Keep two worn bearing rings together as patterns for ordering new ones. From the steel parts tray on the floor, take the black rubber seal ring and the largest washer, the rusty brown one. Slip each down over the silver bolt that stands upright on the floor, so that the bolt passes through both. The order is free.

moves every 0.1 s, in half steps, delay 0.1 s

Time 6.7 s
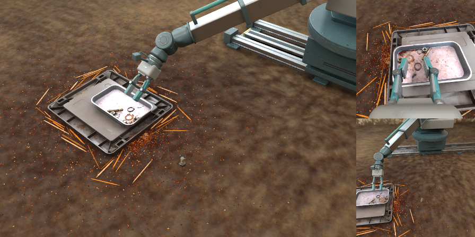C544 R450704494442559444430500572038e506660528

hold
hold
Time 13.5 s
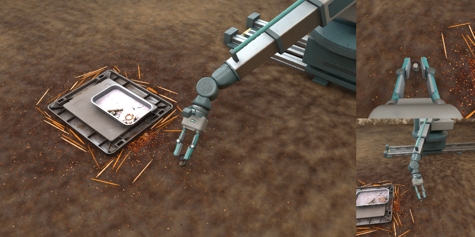C544 R496715431461559429412500548025e538670481

R500530500
R500522500
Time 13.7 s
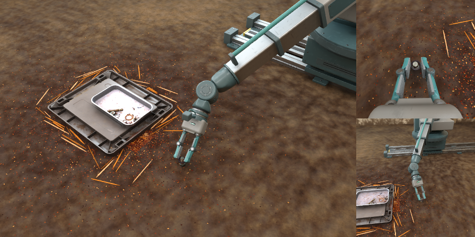C544 R496719431461559429412500548025e538673481

R500512500
R500506500500500500512
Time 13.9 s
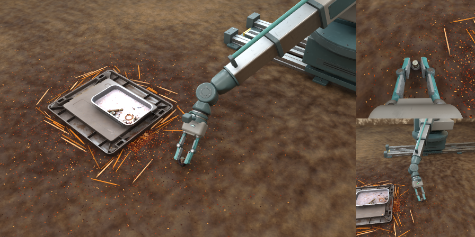C544 R496720431461559429412500548025e538675481

hold
hold
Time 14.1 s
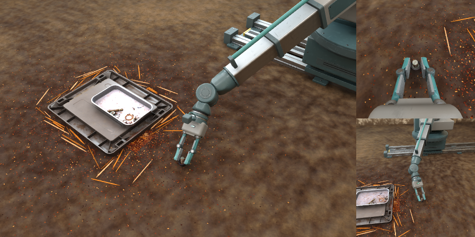C544 R496721431461559429412500548027e538675481

hold
hold
